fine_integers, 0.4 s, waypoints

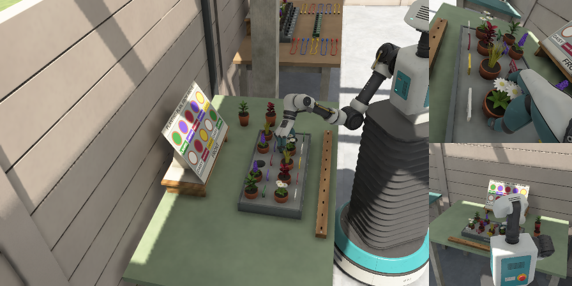R 557 -78 23, -8 28 -96, 86 50 8, 53, tips 14 10 124, 24 79 125, 6 78 126, -10 43 56, -22 42 51. Base. Camera 1144 1205 1161, -14 -78 -61, -96 25 -9
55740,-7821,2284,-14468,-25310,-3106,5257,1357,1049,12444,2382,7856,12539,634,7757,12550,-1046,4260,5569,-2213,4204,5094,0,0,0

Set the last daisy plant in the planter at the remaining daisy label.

55747,-7835,2237,-14472,-25317,-3093,6294,1350,514,12442,2381,8403,12536,636,8304,12546,-1066,4278,5536,-2171,4208,5105,5,-7,-2
